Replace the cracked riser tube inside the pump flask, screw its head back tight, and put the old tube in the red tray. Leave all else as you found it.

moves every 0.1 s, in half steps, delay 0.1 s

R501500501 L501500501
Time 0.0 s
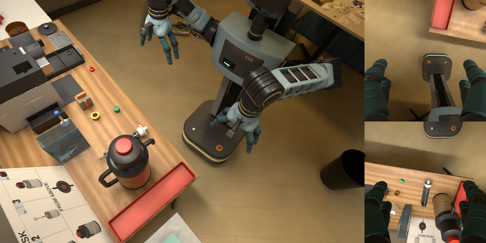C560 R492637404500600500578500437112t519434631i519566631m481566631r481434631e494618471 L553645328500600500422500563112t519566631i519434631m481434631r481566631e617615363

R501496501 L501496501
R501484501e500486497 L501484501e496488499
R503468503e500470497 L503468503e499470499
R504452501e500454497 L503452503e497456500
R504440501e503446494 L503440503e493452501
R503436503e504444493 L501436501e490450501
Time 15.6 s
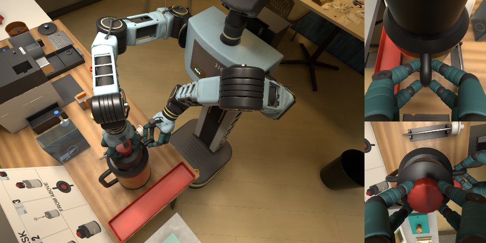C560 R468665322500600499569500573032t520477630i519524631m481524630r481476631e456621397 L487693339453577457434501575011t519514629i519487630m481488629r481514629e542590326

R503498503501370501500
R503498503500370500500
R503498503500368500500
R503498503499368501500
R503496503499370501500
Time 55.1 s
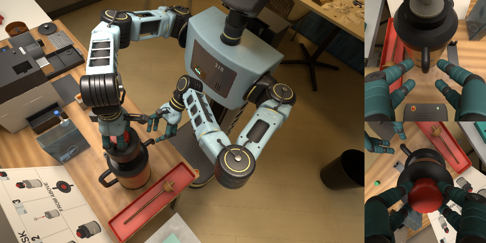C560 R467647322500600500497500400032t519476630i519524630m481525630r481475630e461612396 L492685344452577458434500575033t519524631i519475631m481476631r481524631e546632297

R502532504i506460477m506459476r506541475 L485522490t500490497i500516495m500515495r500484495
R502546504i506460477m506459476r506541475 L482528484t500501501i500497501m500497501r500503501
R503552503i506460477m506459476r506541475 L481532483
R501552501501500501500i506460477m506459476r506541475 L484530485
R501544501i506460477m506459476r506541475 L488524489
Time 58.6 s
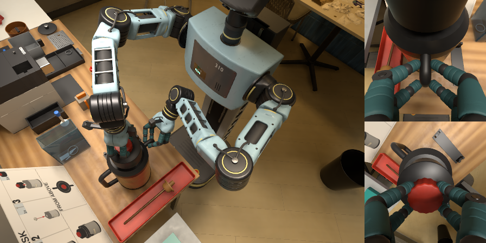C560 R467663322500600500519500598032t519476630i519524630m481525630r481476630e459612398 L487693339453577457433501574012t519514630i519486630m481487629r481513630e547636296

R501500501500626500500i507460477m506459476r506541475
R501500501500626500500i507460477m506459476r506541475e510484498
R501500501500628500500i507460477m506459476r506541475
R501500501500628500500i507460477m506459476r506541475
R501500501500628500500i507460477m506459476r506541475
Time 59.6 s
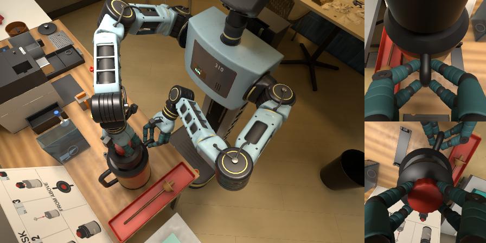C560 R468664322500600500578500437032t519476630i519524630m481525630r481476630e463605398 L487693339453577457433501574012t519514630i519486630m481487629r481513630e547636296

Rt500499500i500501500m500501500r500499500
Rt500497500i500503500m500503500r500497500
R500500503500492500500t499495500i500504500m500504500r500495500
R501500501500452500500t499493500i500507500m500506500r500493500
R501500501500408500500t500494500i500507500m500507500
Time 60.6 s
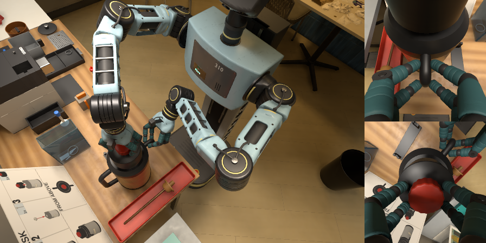C560 R467664322500600500600500501051t519467631i519534631m481533631r481467631e461608398 L487693339453577457433501574012t519514630i519486630m481487629r481513630e547636296

R501500501500366500500
R501500501500366500500
R501500501500366500500
R501498501500366500500
R503500503500368500500
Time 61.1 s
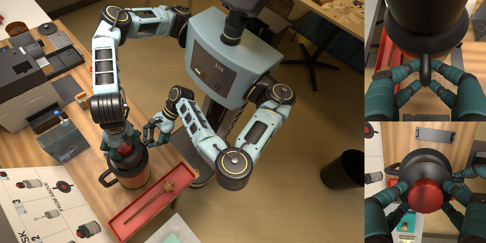C560 R467664322500600500550500587051t519467631i519533631m481533631r481467631e459612398 L487693339453577457433501574012t519514630i519486630m481487629r481513630e547636296

R503498503500368500500
R503500503500366500500
R501498501500366500500 Lt499484493i500526485
R501500501500366500500t500505501i500495501m500495500r500505500
R501500501500366500500e500508497
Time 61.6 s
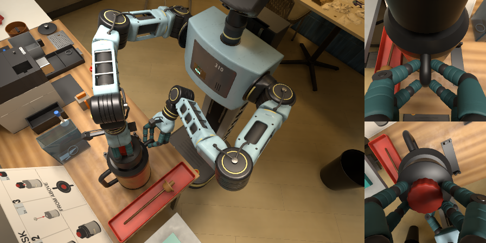C560 R467664322500600501451500587050t519467631i519533631m481533631r481467631e458615397 L487693339453577457433501574012t519514630i519486630m481487629r481513630e547636296

R501498501499374499500t500505500i500495500m500495500r500505500
R503498503499412499500t500506500i500494500m500494500r500506500
R503498503500456500500t500506500i500494500m500494500
Rt499500500i500494500m500500499r500501500
Rt500510497i500483495m500483495r500517495
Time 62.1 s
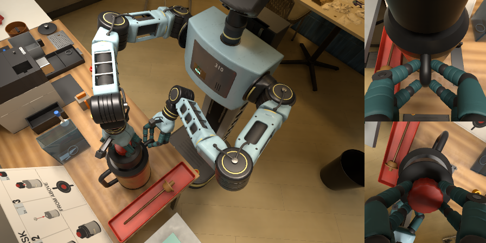C560 R468664322500600500406500535037t519474632i519527632m481527632r481473632e458616397 L487693339453577457433501574012t519514630i519486630m481487629r481513630e547636296

Rt500522492i500468486m500467486r500533486
R501500501500508500500t500530486i500457476m500456476r500544476
R501500501500546500500
R501500501500590500500r500542477
R501500501500622500500t499527488
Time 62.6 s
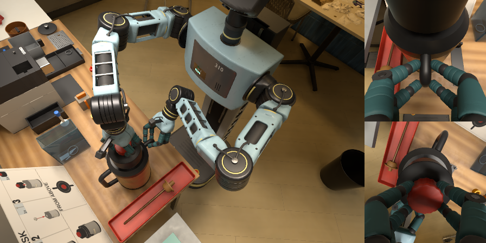C560 R468664322500600501413500549032t520477630i519524631m481525631r481475631e458616397 L487693339453577457433501574012t519514630i519486630m481487629r481513630e547636296

R501500501497632500500
R501500501499634501500
R501500501499634501500
R501500501500634500500e507484501
R501500501499634501500
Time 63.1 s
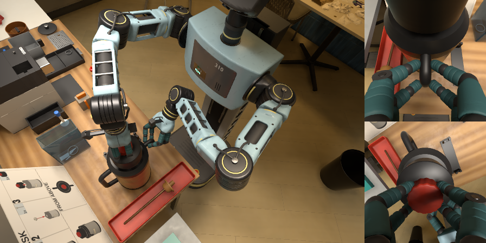C560 R467664322500600501485500599032t520477630i519525631m481525631r481476631e458614397 L487693339453577457433501574012t519514630i519486630m481487629r481513630e547636296

R501500501499634501500
R501500501499634501500
R501500501499634501500
R501500501500636500500
R501500501500636500500
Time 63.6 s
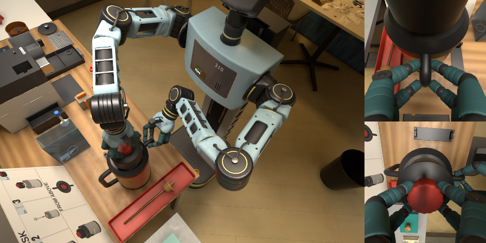C560 R467664322500600500583500555032t520477630i519525631m481525631r481475631e460610398 L487693339453577457433501574012t519514630i519486630m481487629r481513630e547636296

R501500501500634500500
R501500501500634503500
R501500501501634501500
R501500501501634501500e515480498
R501500501500628500500t499521492i500467484m500467485r500533485
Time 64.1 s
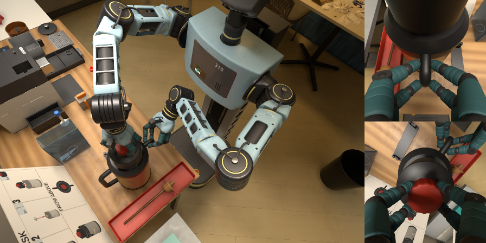C560 R468664322500600500590500456032t520477630i519524631m481525631r481475631e462607398 L487693339453577457433501574012t519514630i519486630m481487629r481513630e547636296

R501500501501588501500t500507498i500488497m500488497r500512497
Rt500499500i500501500m500501500r500499500
Rt500497500i500503500m500503500r500497500
R501500501500492500500t500496500i500505500m500505500r500496500
R501500501500452500500t499493500i500508500m500507500r500493500
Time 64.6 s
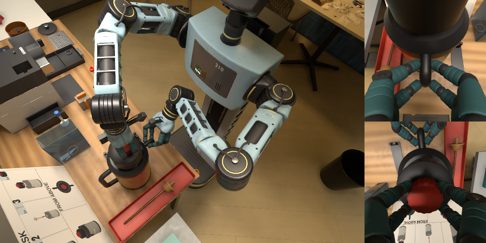C560 R467664322500600500559500419037t520474630i519527631m481527631r481473631e463605398 L487693339453577457433501574012t519514630i519486630m481487629r481513630e547636296

R502498504500408500500t499492501m500506500r500493500
R502498504500378500500t499495501i500503500m500503500r500496500
R503498503500368500500t499499500r500499500
R501500501500366500500t500501500
R501500501500366500500
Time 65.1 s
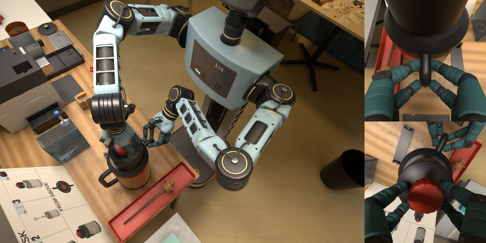C560 R467664322500600500598500481051t518466631i519533631m481533631r481466631e461608398 L487693339453577457433501574012t519514630i519486630m481487629r481513630e547636296

R501500501500366500500
R503498503500366500500
R503498503500366500500
R500500503500366500500
R500500503500366500500
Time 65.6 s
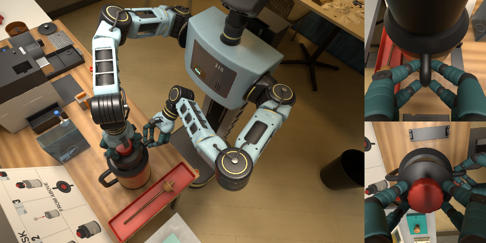C560 R468664322500600500566500575051t519467631i519533631m481533631r481467631e459612398 L487693339453577457433501574012t519514630i519486630m481487629r481513630e547636296

R501500501500366500500
R503500503500366500500e499510499
R503498503499366499500
R503498503499366499500
R501498501500366500500t500505500i500495500m500495500r500505500
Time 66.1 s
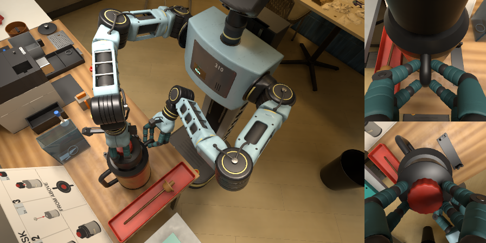C560 R467665322500600500479500598051t519467631i519533631m481533631r481467631e458614398 L487693339453577457433501574012t519514630i519487630m481487629r481513630e547636296

R501500501500364500500
R501500501500372500500t500505500i500495500m500495500r500505500
R503498503500412500500t500505500i500495500m500495500r500505500
R502498504500456500500t500505500i500495500m500495500r500505500
Rt500502500i500495500m500501500r500505500
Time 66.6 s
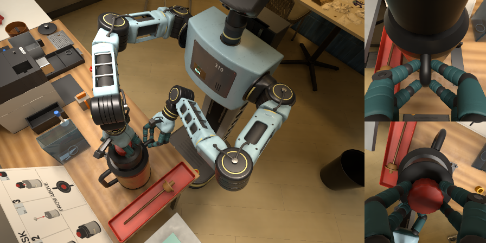C560 R468665322500600501408500539039t519473631i519528631m481528631r481472631e458617397 L487693339453577457433501574012t519514630i519486630m481487629r481513630e547636296

Rt500506499i500491498m500492498r500509498
Rt500517494i500474491m500474491r500526491
Rt499527488i500460480m500460480r500539480
Rt499529487i500458477m500458478r500542477
hold
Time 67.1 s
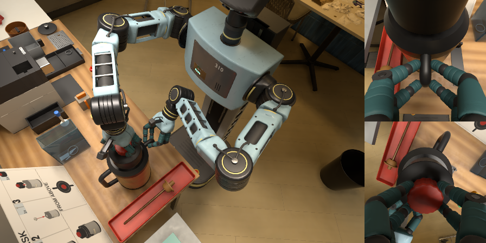C560 R467665322500600501406500534033t519476630i519525631m481525631r481475631e458617397 L487693339453577457433501574012t519514630i519487630m481487629r481513630e547636296

Rt499527488i500459477
hold
hold
R500498503499546501500 Lt500484494i499526486m499524487r499475487
R500498503499590501500
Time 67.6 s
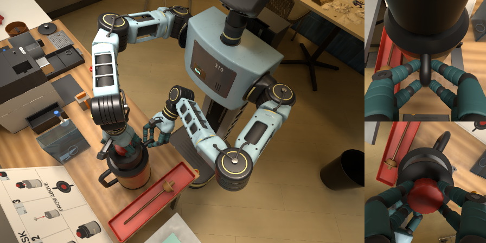C560 R468665322500600501406500535032t519476630i519524631m481524631r481476631e458617397 L487693339453577457433501574012t519514630i519487630m481487629r481513630e547636296

R500498503497624500500
R500498503499632499500e503486503 Lt500485494i499525487m499523488r499476488
R500498503500634500500 Lt500486494i499524487m499522488r499478488
R500498503500634500500 Lt500487494i499522488m499521489r499479489
R502498504499632501500 Lt500487495i499522489m499520490r499480490
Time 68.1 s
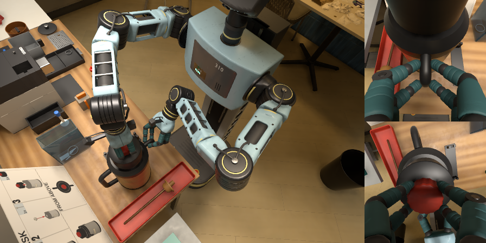C560 R467665322501600500462500593032t519476630i519524631m481524631r481475631e458615398 L487693339453577457433501574012t519514630i519487630m481487629r481514630e547636296

R502498504499632501500 Li499521489m499520490r499480490
R502498504500632500500 Li499522489m499520490r499479490
R500498503500634500500 Li499522489m499520490r499479490
R502498504500634500500
R502498504500630503500e510482498 Li499521489m499520490r499480490
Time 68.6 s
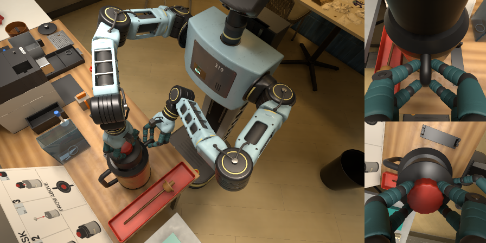C560 R467665322501600500568500574032t519476630i519524631m481524631r481476631e459612398 L487693339453577457433501574012t519515630i519486630m481487629r481514630e547636296

R502498504501618501500
R500498503500602500500 Li499521489m499519490r499480490
R500498503500584500500
R502498504501568501500
R502498504501554501500
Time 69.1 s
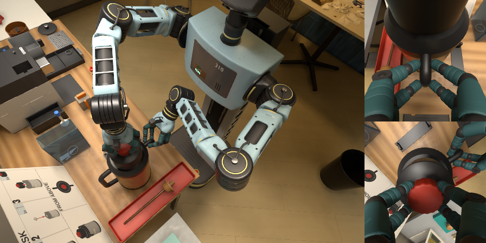C560 R467665322501600500600499501032t519476630i519524631m481524631r481476631e460609399 L487693339453577457433501574012t519515630i519486630m481487629r481514630e547636296

R502498504500544500500
R502498504500536500500
R502498504501532501500
R502498504501530501500
R502498504501530501500
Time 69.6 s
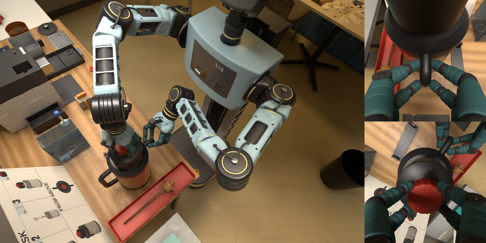C560 R467665322500600500596500473032t519476630i519524631m481524631r481476631e460608399 L487693339453577457433501574012t519515630i519486630m481487629r481514630e547636296

R500498503500530500500
R500498503500530500500
R502498504500524500500
R502498504501518501500
R502498504501514501500
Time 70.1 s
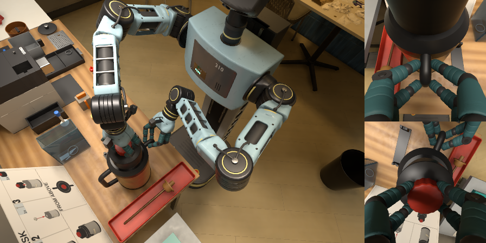C560 R467665322500600499588500453032t519476630i519524631m481525631r481476631e461607399 L487693339453577457433501574012t519515630i519486630m481487629r481514630e547636296

R501498501500514500500
R503498503500514500500
R503498503500514500500
R503498503501514501500
R500498503501514501500 Li499522489m499520490r499480490
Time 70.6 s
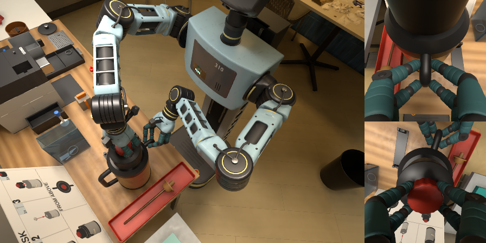C560 R467665322500600499585500447032t519476630i519524631m481524631r481476631e461607399 L487693339453577457433501574012t519514630i519486630m481487629r481513630e547636296

R500498503500514500500
R500498503500514500500
R503498503500498500500
hold
hold
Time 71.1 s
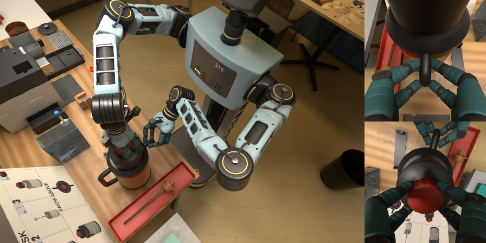C560 R467665322500600499584500445032t519476630i519524631m481524631r481476631e461607399 L487693339453577457433501574012t519514630i519486630m481487629r481513629e547636296

hold
hold
L501498501
hold
hold
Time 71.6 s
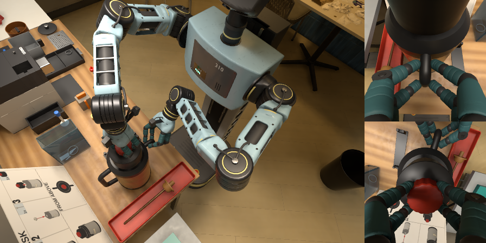C560 R467665322500600499584500445032t519476630i519524631m481524631r481476631e461607399 L487693339453577457433501574012t519514630i519486630m481487629r481513629e547636296

hold
Rt499518494i501471488m501471488r501529488 L500498503t500491497i499515494m499514494r499487495
Rt500504499i500493498m500493498r500507498 L502498504500498500500t500498499i500504499m500503499r500497499
Rt500499500i500502500m500502500r500499500 L503496505t500502500i500499500m500499500r500502500
Rt500497500i500504500m500504500r500497500 L505492507t500504500i500497500m500497500r500504500
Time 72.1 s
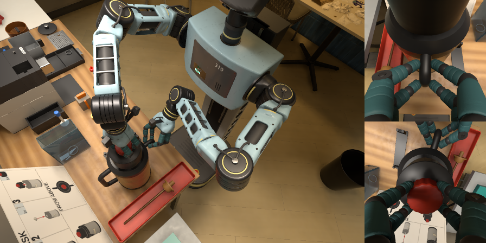C560 R467665322500600500584500445034t519475630i519525631m481525631r481474631e461607399 L487693339453577456433501574014t519515631i519485631m481485630r481514630e547636296

R500496503t500494500i500507500m500506500r500494500 L511482512t500507500i500493500m500494500r500507500
R500494503t499482500i500519500m500518500r500482500 L518474519t500514501i500484500m500484501r500514501
R500482503i500516500r500482500 L530468527505500494500t500511500i500487500m500487501
R502468504t499490500i500511500m500511500r500489500 L539468535511500488500r500509501
R499450510t500498500i500503500r500497500 L546476541517500481500
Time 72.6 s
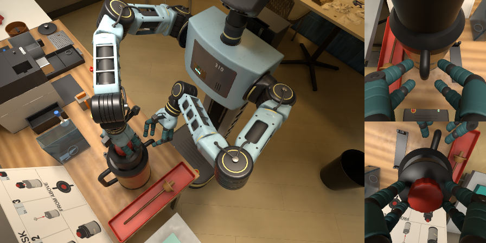C560 R467663322500600500583500445068t519457631i519542631m481541631r481458631e462606399 L491688343454578458433501574041t519529631i519471631m481472631r481527631e546634297

R494436522e502488504 L552484546524500473500r500503500e500492500
R485426541e492470533 L555492549528500469500m500499500e501484499
R477424559 L555494552531500466500t499501500e503490500
R470424573 L554496551531500466500
R470432575 L551496548529500467500
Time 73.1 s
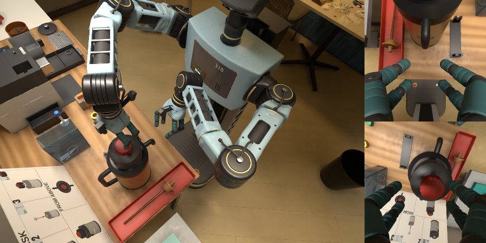C560 R464649329500600499583500445070t519457631i519543631m481543631r481457631e459600408 L503686353472592474433500574045t519530631i519469631m481470631r481531631e546632297

R475444564 L542496537524500473500
R483460546 L530498527517500481500
R490478526 L516500515
hold
hold
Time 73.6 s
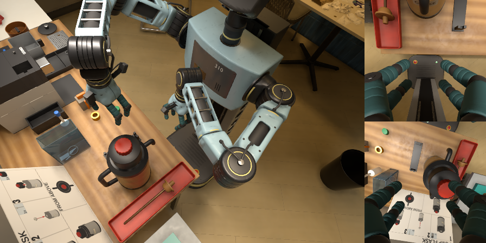C560 R459639340500600499583500445070t519457631i519543631m481543631r481457631e457597416 L510685360487598488433500575045t518531631i519469631m481470631r481531631e547635297

hold
hold
hold
R504500501
hold
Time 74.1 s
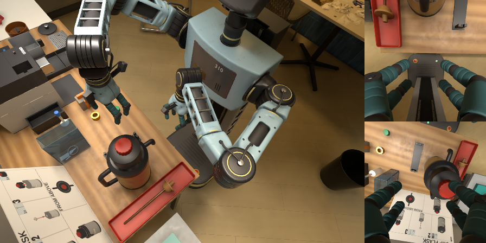C560 R459639340500600500583500445070t519457631i519543631m481543631r481457631e457597416 L510685360487598488433500574045t518531631i519469631m481470631r481531631e547635297

hold
hold
hold
hold
hold
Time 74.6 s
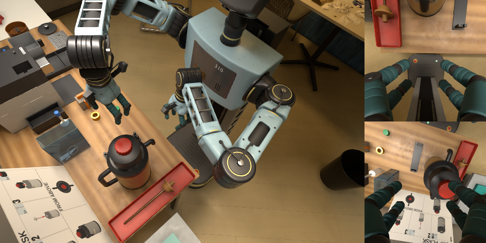C560 R460639340500600500583500445070t519457631i519543631m481543631r481457631e457597416 L510685360487598488433500574045t518531631i519469631m481470631r481531631e547635297

hold
hold
hold
hold
hold
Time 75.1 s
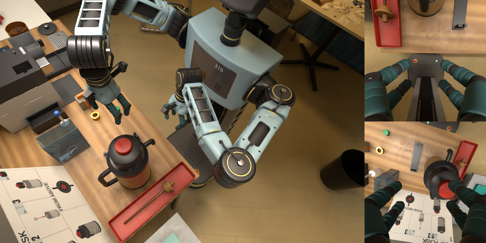C560 R460639340500600500583500445070t519457631i519543631m481543631r481457631e457597416 L510685360487598488433500574045t518531631i519469631m481470631r481531631e547635297

hold
hold
hold
hold
hold
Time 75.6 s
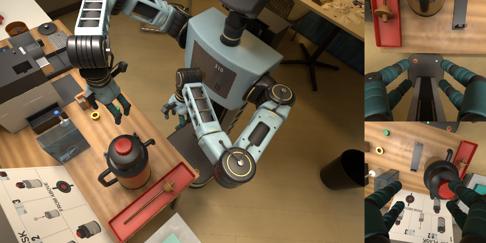C560 R460639340500600500583500445070t519457631i519543631m481543631r481457631e457597416 L510685360487598488433500574045t518531631i519469631m481470631r481531631e547635297

done
